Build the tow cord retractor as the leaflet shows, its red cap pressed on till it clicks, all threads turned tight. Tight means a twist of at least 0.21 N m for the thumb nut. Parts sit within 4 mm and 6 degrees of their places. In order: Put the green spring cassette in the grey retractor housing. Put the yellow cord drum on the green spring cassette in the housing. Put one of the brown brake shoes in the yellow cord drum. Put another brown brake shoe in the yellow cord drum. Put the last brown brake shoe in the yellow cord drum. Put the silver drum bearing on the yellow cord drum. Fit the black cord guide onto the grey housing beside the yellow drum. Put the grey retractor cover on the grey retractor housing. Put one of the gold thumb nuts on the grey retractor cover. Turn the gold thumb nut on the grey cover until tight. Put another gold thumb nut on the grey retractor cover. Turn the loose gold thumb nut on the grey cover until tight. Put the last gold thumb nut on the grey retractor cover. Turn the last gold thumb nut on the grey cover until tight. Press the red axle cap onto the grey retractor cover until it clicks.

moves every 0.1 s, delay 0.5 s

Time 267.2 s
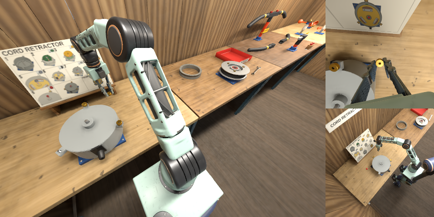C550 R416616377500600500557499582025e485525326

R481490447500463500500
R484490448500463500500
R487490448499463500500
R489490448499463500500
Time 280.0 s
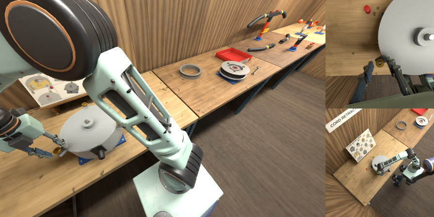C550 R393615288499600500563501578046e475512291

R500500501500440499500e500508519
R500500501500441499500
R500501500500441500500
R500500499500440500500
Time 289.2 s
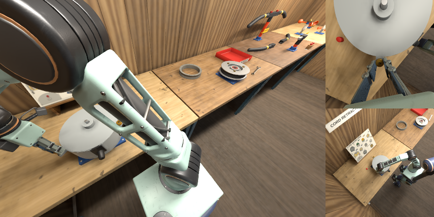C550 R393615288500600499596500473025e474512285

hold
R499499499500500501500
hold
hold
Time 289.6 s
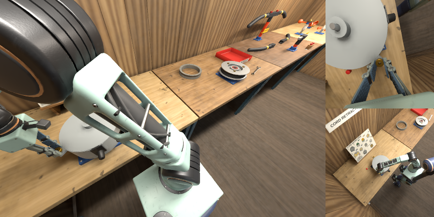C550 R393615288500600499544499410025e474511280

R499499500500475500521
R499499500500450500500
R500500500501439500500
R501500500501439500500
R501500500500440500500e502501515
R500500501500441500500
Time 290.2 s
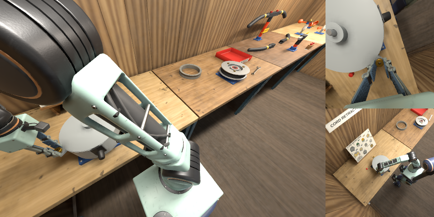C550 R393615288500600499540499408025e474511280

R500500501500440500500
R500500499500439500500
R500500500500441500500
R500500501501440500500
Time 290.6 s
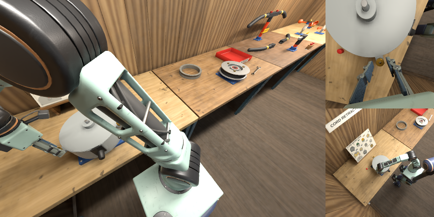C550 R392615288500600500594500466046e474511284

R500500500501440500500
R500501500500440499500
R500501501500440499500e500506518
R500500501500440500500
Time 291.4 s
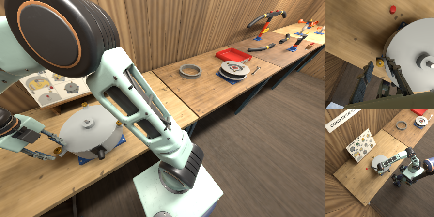C550 R392615288500600500512500599046e475513295

R500500500500440499500e498511521
R499500501500440500500
R500500501500440500500
R500500500500445500471
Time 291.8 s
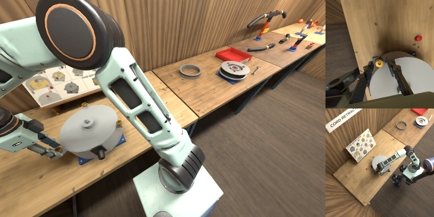C550 R392615288499600500429500571046e475516302

R500501500500465500500
R500500500500487500500
hold
hold
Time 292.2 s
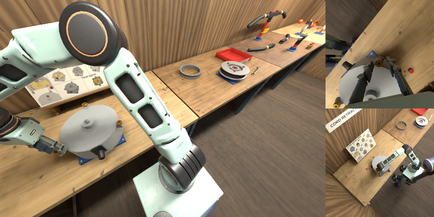C550 R392615288500600499401500488046e475520310

hold
R500500499500505500500
R500500499500525500500
R500500499500547500500
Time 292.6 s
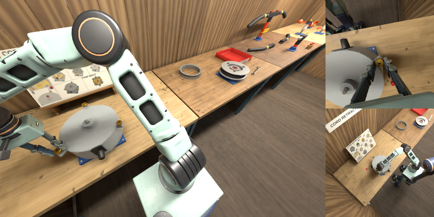C550 R393615288500600499421499439027e474523314

R499500499500557500500
R499500499500559500500e501491483
R499499499500560501504
R498499499500560501500
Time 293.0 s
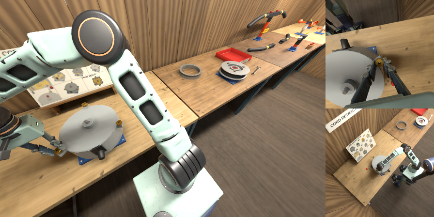C550 R393615288500600499419499442026e474523314

R498499499500560501500
R498499499500560501500
R497499499500560501500
R497499499500559501500
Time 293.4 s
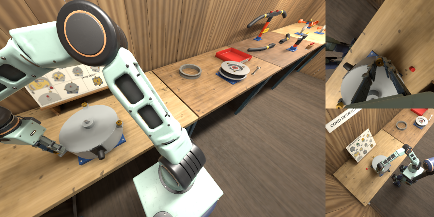C550 R393615288500600499401500516025e475518307

R497499500500560501500
R497499500500560501500
R497499500500560501500
R497499500500559501500
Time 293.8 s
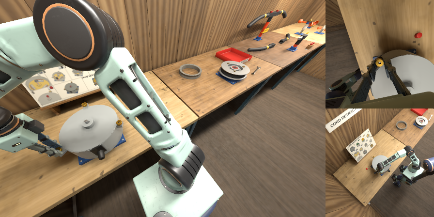C550 R393615288500600499452501588025e475515299

R497499501500560501500
R498499501500561501500e500498491
R498499501500561501500
R498499501500559501500
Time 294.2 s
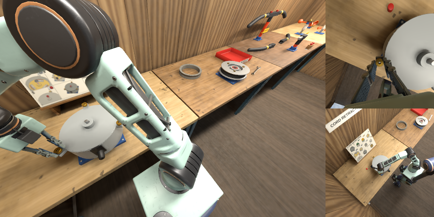C550 R393615288500600499539500592025e475513293

R499499501500560501500
R499499501500561500500
R499499501500560500500
R500499501500555500500
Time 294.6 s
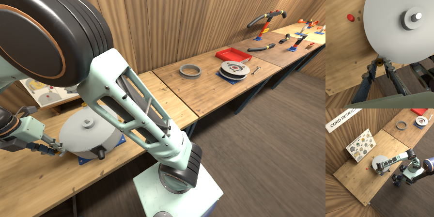C550 R393615288500600499596500527025e475512288

R500499500500536500500
hold
R500499500500502500500
hold
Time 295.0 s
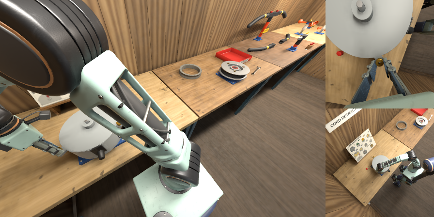C550 R393615288500600499581499441025e474511283

hold
hold
hold
R500498500
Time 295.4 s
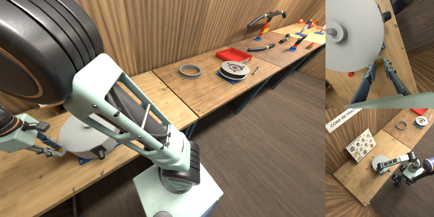C550 R392615288499600499540499408025e474511280

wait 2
R500498500500475500520
R500498500501451500500
R500499500501443500500
R500501500500441500500
R501501501500442500500
R501500500501442500500
R500500500501441500500e501503514
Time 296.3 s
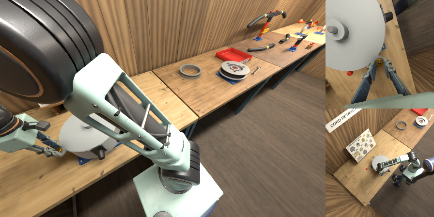C550 R392615288499600499553500415027e474511281

R500500500500442499500
R500500501500442499500
R500500500500442500500
R500500500500440500500
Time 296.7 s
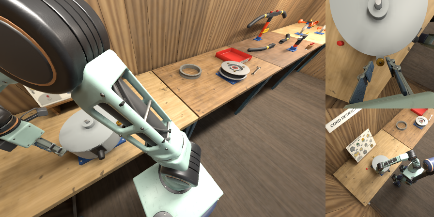C550 R392615288499600499599501485045e475511285

R500500500500442500500
R500500500501442500500
R500500500501442500500
R500500500500442500500e499506518
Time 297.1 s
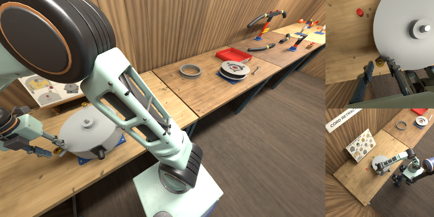C550 R392614288500600499575501566045e475512290

R500500500500445499472
R500500501500466500500
R500500500500488500500
hold
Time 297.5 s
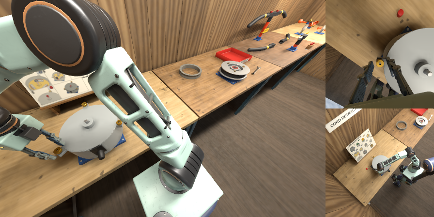C550 R392614288499600500495500600045e475514296

hold
hold
R499500501500505500500
R499500501500525500500
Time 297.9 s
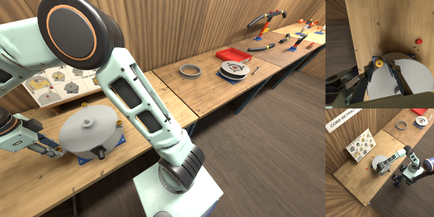C550 R392614288500600499430500571040e475516302

R499500501500547500500
R499500500500559500500
R499500500500561500500
R499500500500560500500
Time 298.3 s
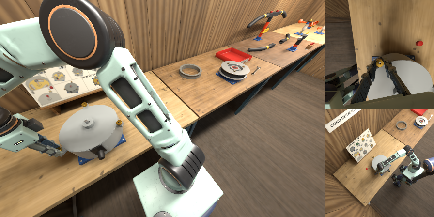C550 R393614288500600499428500570027e475516302

R499500500500559501500
R499500499500560501500
R499500499500560500500
R499500499500560500500
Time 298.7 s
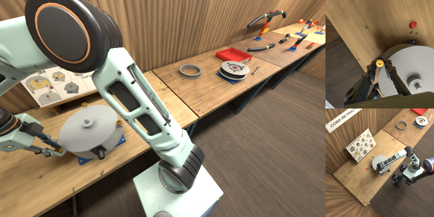C550 R392614288500600499479501598027e475514297

R499500499500559501500
R499500498500560501500
R498500498499555500500
R498500499499535500500
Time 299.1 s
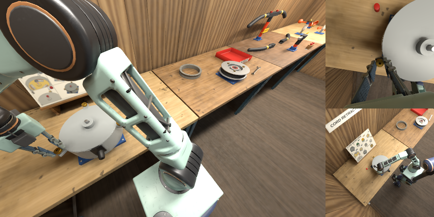C550 R392615288500600500563501577027e475512291

R498500499500513501500
hold
hold
R498500500500500500520
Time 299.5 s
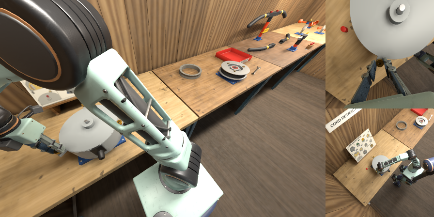C550 R393615288500600500600500499025e475511285

hold
hold
hold
R501500500
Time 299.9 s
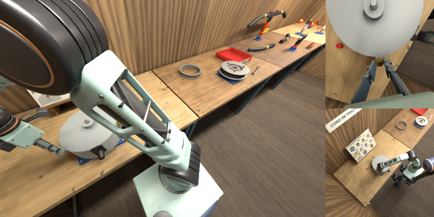C550 R393615288500600499595500469026e474511284

hold
hold
hold
hold
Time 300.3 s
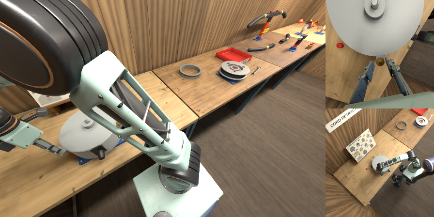C550 R392615288500600499595500469046e474512284

hold
R500501500
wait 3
R496488505501495501500
R490479511501487501500
R481486520502477501500
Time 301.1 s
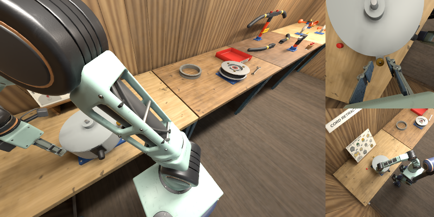C550 R392615288500600499595500469046e474511284

R473501527503467501500e482515519
R470508530503463501500
R470507532503463502500
R469506532504462502500
R469507531504462502500
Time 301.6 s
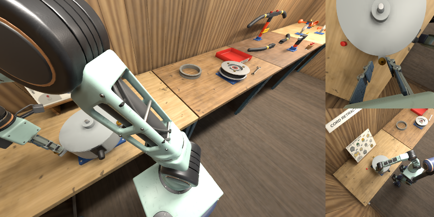C550 R390610290499600500597501477046e474511285

R469508531503462502500
R469509532503461503500
R470513531503462503500
R471519529504464502500
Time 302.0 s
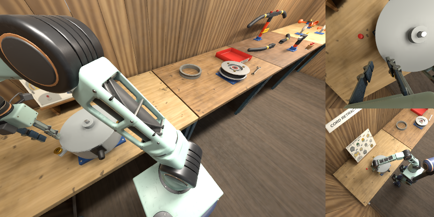C550 R378612302496600503596503529046e466519293

R477527524503472502500
R484533516502480502500
R492535508502489501500
R496534502
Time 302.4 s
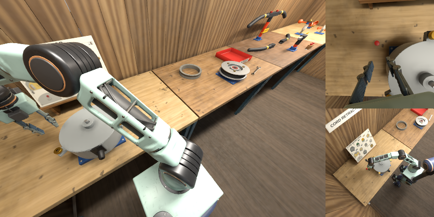C550 R365615316491600504565503576046e457531302

R499524500
R500511500500500501500
R500503500
R500502500
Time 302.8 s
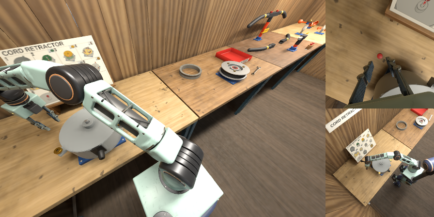C550 R355626326487599503527501596046e450545308

hold
hold
hold
R500508499
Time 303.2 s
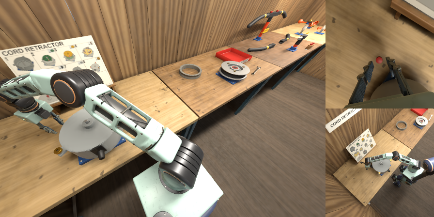C550 R354636327487599503523500597046e448548309

R499515497
R499517497
R499514499
R500512499
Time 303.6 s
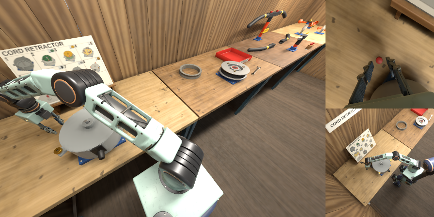C550 R354637327486599503523500597046e448548310

R500511499
hold
R500502500
hold
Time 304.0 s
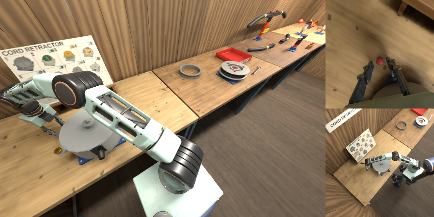C550 R353642326486599503523500597046e447550310

R500500500500500500469
hold
hold
hold
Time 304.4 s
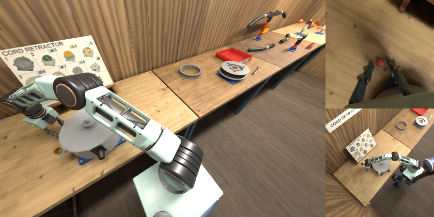C550 R353646326486599503523500597046e447552310

hold
hold
hold
hold
R500486500
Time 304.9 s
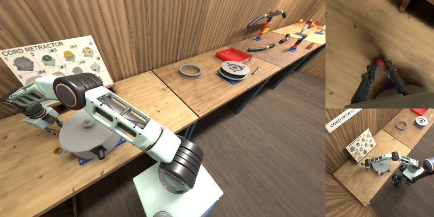C550 R353646326486599503523500597027e447552310

R500470500
R501457500
R504454499500498499500e509485499
R511453499500495499500
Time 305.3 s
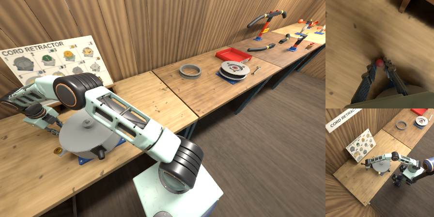C550 R353646326486599503523500597026e447552310

R520456499500490500500
R531460498500484500500
R542464498500479499500
R548472497499475499500
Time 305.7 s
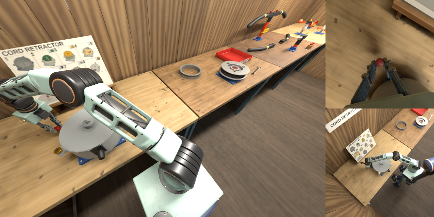C550 R354633326486599503523500597026e448547309

R552477496499473499500
R554479496499472498500
R554480495499472498500
R553480495499472498500
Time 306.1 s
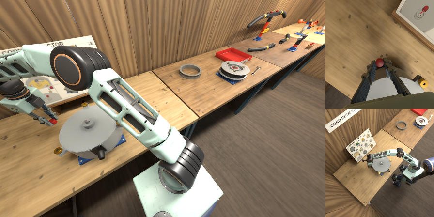C550 R364614325485599501504499600026e458534310

R553481496500472499500
R547488497500476499500
R539496497499480498500e527490494
R521502498499488498500
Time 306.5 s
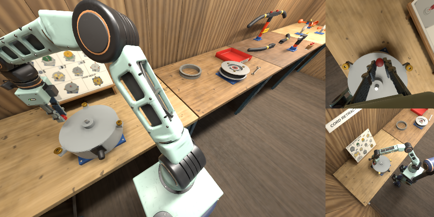C550 R386603324486599495465499593026e479518312

R506504500
R500504500
R500503500
hold
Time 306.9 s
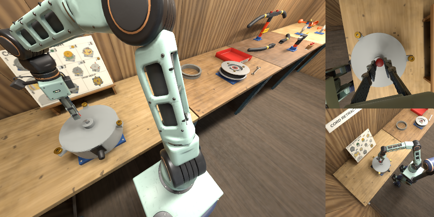C550 R408597322489599491432499574026e497508307

hold
hold
R499511502500500501500
R498521503
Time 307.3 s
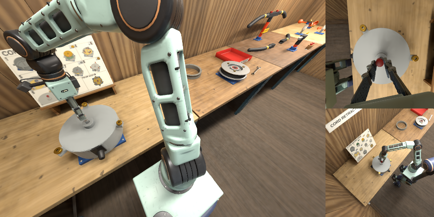C550 R411598322491599490427500569026e501508307

R498520502499500501500
R499511501
R500505500
R500505500
R500505500
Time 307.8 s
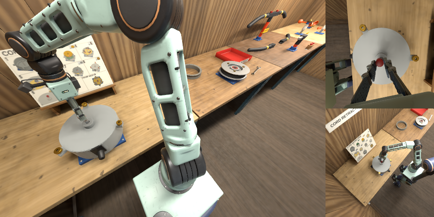C550 R411600322491599490427500569026e501508308

R500504500
hold
R500501500
hold
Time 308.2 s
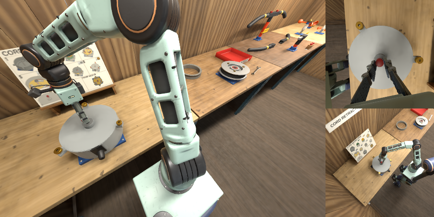C550 R411606323490599489427500569026e500509310

hold
R500503500
R500505500
R500506500
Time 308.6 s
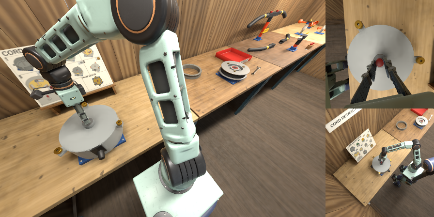C550 R411607323490599489427500569026e499509311

R500507500
R499510500
R499512500
R500515501
R500516501
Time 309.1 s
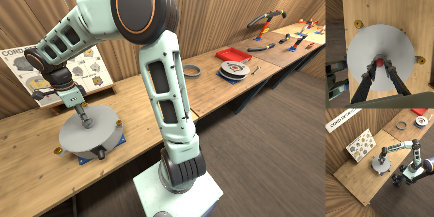C550 R411608323490599489427500569026e499510311

hold
R500512501500500499500
hold
hold
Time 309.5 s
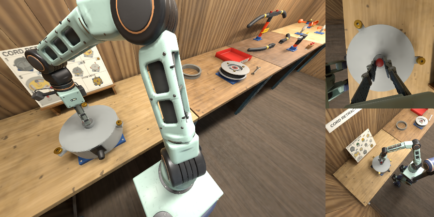C550 R410609323489599489427499569026e498510311

R500508500
R500504500
R500501500
R500499500
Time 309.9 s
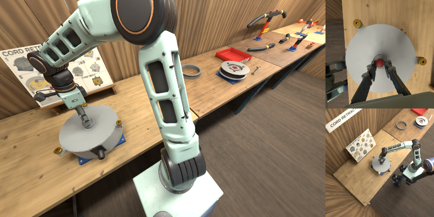C550 R410610323489599489427499569025e498510312

R500498500
hold
hold
hold
R500495501
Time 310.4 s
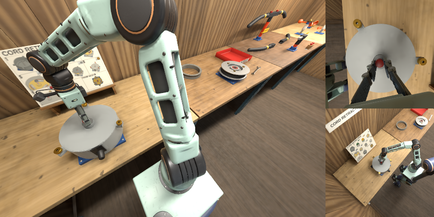C550 R411610323489599489427500569025e499510311

R501490500
R501487500
R500489500
R500496500
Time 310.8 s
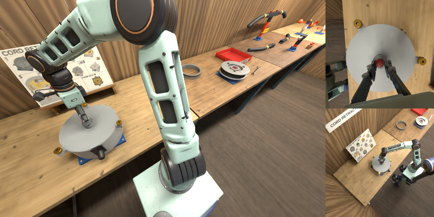C550 R411609323490599489427500569025e499510311

R499504500
R499508500
R500508500
R501507500
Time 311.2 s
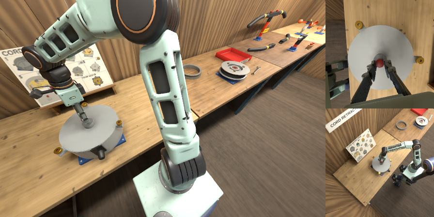C550 R411606323490599489427500569025e500509310

R500507500
R500507500
R500507500
R500507500
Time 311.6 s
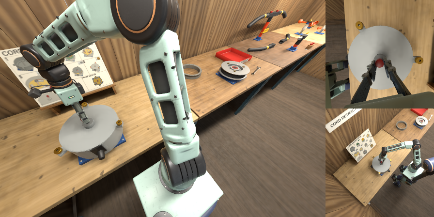C550 R411606323490599489427500569025e499509310

R500508501
R500511501
R500513501
R500514501
